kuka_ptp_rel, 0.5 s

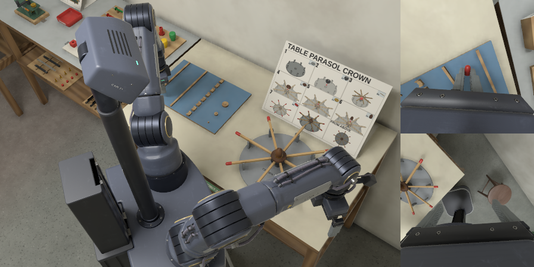R joints 1 8 6 100 -21 75 19, 403 -260 332, 0 0 -100, -15 -99 0, 110. L joints 64 29 -12 101 1 31 105, 179 598 59, 0 1 -100, 1 100 1, 11. Torso joints 589. Base. Camera 3 -648 1364, 15 59 -80, 94 -34 -8

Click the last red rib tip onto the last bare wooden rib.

L: PTP_REL {A1 -18.12, A2 -4.83, A3 0.96, A4 7.23, A5 -13.14, A6 1.19, A7 1.20}
L: GRIP(0.4)
